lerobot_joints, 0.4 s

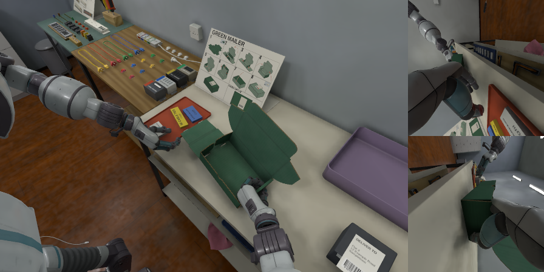R joints 65 62 -83 108 36 8 -37, 638 -147 32, 78 27 -56, -15 96 25, 3, tips 22 45 152, 30 70 153, 8 67 156. L joints 17 74 -40 130 3 -14 -27, 507 247 53, 85 2 -53, 5 99 12, 47, tips 21 -24 153, 30 -91 154, 6 -92 154. Torso joints 488. Base. Camera 295 -381 778, 33 57 -75, 81 -58 -7
{"right_j1.pos": 65.0, "right_j2.pos": 61.7, "right_j3.pos": -83.4, "right_j4.pos": 108.5, "right_j5.pos": 36.2, "right_j6.pos": 8.1, "right_j7.pos": -36.7, "right_grip.pos": 2, "right_thumb_x.pos": 22.2, "right_thumb_y.pos": 45.3, "right_thumb_z.pos": 152.5, "right_index_x.pos": 30.2, "right_index_y.pos": 69.8, "right_index_z.pos": 153.1, "right_middle_x.pos": 8.5, "right_middle_y.pos": 67.3, "right_middle_z.pos": 155.7, "left_j1.pos": 17.4, "left_j2.pos": 73.7, "left_j3.pos": -39.9, "left_j4.pos": 129.8, "left_j5.pos": 2.5, "left_j6.pos": -14.1, "left_j7.pos": -26.8, "left_grip.pos": 39, "left_thumb_x.pos": 21.1, "left_thumb_y.pos": -24.4, "left_thumb_z.pos": 153.0, "left_index_x.pos": 29.8, "left_index_y.pos": -91.4, "left_index_z.pos": 154.2, "left_middle_x.pos": 6.1, "left_middle_y.pos": -91.7, "left_middle_z.pos": 154.1, "t1.pos": 487.9, "forward.pos": 0.0, "left.pos": 0.0, "turn_left.pos": 0.0}

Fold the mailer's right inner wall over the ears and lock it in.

{"right_j1.pos": 64.8, "right_j2.pos": 61.8, "right_j3.pos": -82.9, "right_j4.pos": 108.8, "right_j5.pos": 36.1, "right_j6.pos": 7.5, "right_j7.pos": -37.1, "right_grip.pos": 0, "right_thumb_x.pos": 26.0, "right_thumb_y.pos": 77.2, "right_thumb_z.pos": 138.5, "right_index_x.pos": 29.4, "right_index_y.pos": 55.8, "right_index_z.pos": 147.1, "right_middle_x.pos": 7.6, "right_middle_y.pos": 47.0, "right_middle_z.pos": 144.5, "left_j1.pos": 9.3, "left_j2.pos": 67.3, "left_j3.pos": -32.6, "left_j4.pos": 128.5, "left_j5.pos": -9.7, "left_j6.pos": -14.8, "left_j7.pos": -23.3, "left_grip.pos": 40, "left_thumb_x.pos": 21.4, "left_thumb_y.pos": -23.7, "left_thumb_z.pos": 153.0, "left_index_x.pos": 29.9, "left_index_y.pos": -91.0, "left_index_z.pos": 154.3, "left_middle_x.pos": 6.1, "left_middle_y.pos": -91.6, "left_middle_z.pos": 154.0, "t1.pos": 487.3, "forward.pos": 0.0, "left.pos": 0.0, "turn_left.pos": 0.0}
